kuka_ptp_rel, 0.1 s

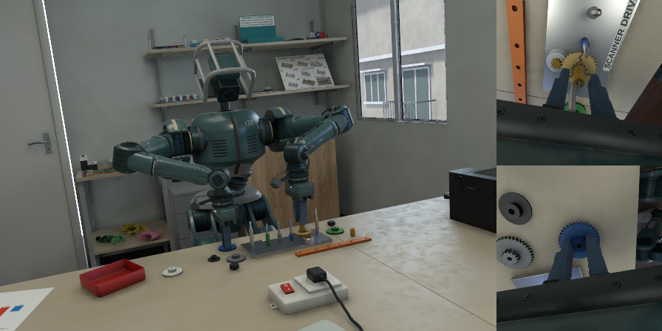R joints 91 39 -107 105 -93 74 -24, 435 -151 769, -1 0 -100, -100 0 1, 20. L joints 98 21 -108 84 99 -76 -29, 503 79 820, 0 0 -100, -100 0 0, 28. Torso joints 287. Base. Camera 1726 -459 1233, -94 29 -17, 31 94 -10

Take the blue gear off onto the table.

R: PTP_REL {A1 0.04, A2 0.03, A3 0.00, A4 0.05, A5 -0.03, A6 0.01, A7 0.05}
R: GRIP(32.8)
L: PTP_REL {A1 0.00, A2 0.00, A3 -0.02, A4 0.05, A5 -0.03, A6 0.02, A7 0.03}
L: GRIP(10.0)
